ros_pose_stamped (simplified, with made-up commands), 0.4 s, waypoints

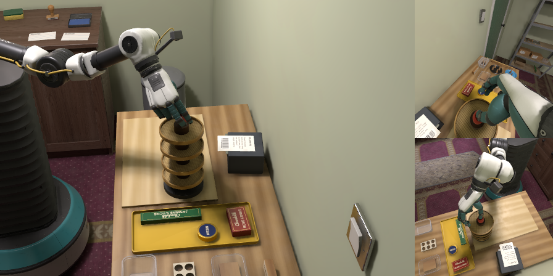R 601 -659 290, 44 -1 -90, -6 -100 -1, 41, tips 10 19 124, 24 76 126, 7 76 125, -10 40 66, -21 39 59. Base. Camera 349 -1750 1095, 22 75 -62, 96 -28 0
pose: {position: {x: 0.6011, y: -0.6590, z: 0.2899}, orientation: {x: 0.974, y: -0.028, z: 0.227, w: 0.001}}
gripper: {position: 0.0415}
thumb: {thumb_x: 0.0097, thumb_y: 0.0191, thumb_z: 0.1244}
index: {index_x: 0.0242, index_y: 0.0756, index_z: 0.1257}
middle: {middle_x: 0.0068, middle_y: 0.0756, middle_z: 0.1253}
ring: {ring_x: -0.0100, ring_y: 0.0399, ring_z: 0.0660}
little: {little_x: -0.0211, little_y: 0.0390, little_z: 0.0594}
base: {forward: 0.0000, left: 0.0000, turn_left: 0.000}

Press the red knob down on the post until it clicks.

pose: {position: {x: 0.6020, y: -0.6453, z: 0.2947}, orientation: {x: 0.975, y: -0.026, z: 0.221, w: 0.008}}
gripper: {position: 0.0422}
thumb: {thumb_x: 0.0118, thumb_y: 0.0184, thumb_z: 0.1245}
index: {index_x: 0.0241, index_y: 0.0758, index_z: 0.1259}
middle: {middle_x: 0.0067, middle_y: 0.0760, middle_z: 0.1253}
ring: {ring_x: -0.0101, ring_y: 0.0398, ring_z: 0.0661}
little: {little_x: -0.0213, little_y: 0.0391, little_z: 0.0591}
base: {forward: -0.0002, left: 0.0000, turn_left: 0.000}
